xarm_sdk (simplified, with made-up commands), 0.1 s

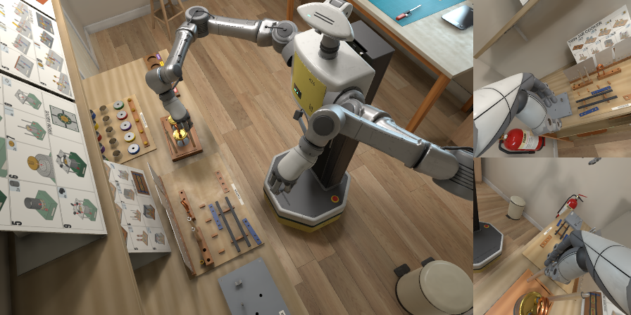R 606 -158 1034, 0 -2 -100, -16 99 -2, 1, tips 17 44 134, 26 60 135, 6 62 135, -11 44 66. L 425 360 1255, 0 0 -100, -96 -26 0, 35, tips 14 -25 134, 26 -77 136, 7 -77 135, -11 -43 71. Base. Camera 657 691 2061, -15 -50 -85, -91 41 -8
right.set_servo_cartesian([606.3, -158.1, 1034.0, -179.1, -0.4, -170.8])
right.set_gripper_position(7)
right.move_thumb(17.5, 43.9, 133.9)
right.move_index(26.3, 60.2, 135.3)
right.move_middle(6.1, 61.6, 135.4)
right.move_ring(-10.6, 43.6, 65.8)
left.set_servo_cartesian([425.2, 360.1, 1255.4, -179.9, -0.3, -74.6])
left.set_gripper_position(291)
left.move_thumb(14.4, -25.1, 134.3)
left.move_index(25.8, -76.8, 135.7)
left.move_middle(7.3, -76.7, 135.2)
left.move_ring(-10.7, -43.4, 71.2)
base.move(0.0, 0.0, 0.0)

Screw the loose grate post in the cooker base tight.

right.set_servo_cartesian([605.4, -157.8, 1033.5, -179.7, -0.1, -198.8])
right.set_gripper_position(0)
right.move_thumb(19.5, 67.6, 122.8)
right.move_index(23.2, 50.2, 131.5)
right.move_middle(6.1, 48.6, 129.6)
right.move_ring(-10.6, 44.6, 62.8)
left.set_servo_cartesian([425.3, 361.3, 1254.9, -179.9, -0.3, -74.6])
left.set_gripper_position(288)
left.move_thumb(13.8, -25.1, 134.3)
left.move_index(25.8, -75.9, 135.6)
left.move_ring(-10.6, -43.4, 71.3)
base.move(-0.1, 0.1, 0.0)
